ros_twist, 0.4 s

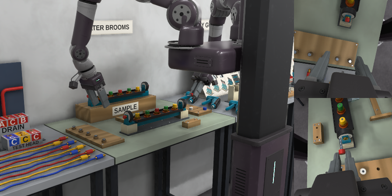R 373 -254 912, -3 67 -74, 100 0 -4, 13. L 385 308 959, -4 -38 -93, -100 -2 5, 60. Base. Camera -739 1107 1298, 71 -66 -23, -68 -73 0

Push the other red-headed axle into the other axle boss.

right_twist: {linear: {x: 0.004, y: -0.004, z: -0.021}, angular: {x: 0.00, y: 0.00, z: 0.00}}
right_gripper: {position: 0.000}
left_twist: {linear: {x: 0.000, y: -0.001, z: 0.000}, angular: {x: 0.00, y: 0.00, z: 0.00}}
left_gripper: {position: 0.060}
cmd_vel: {linear: {x: 0.000, y: 0.000}, angular: {z: 0.000}}
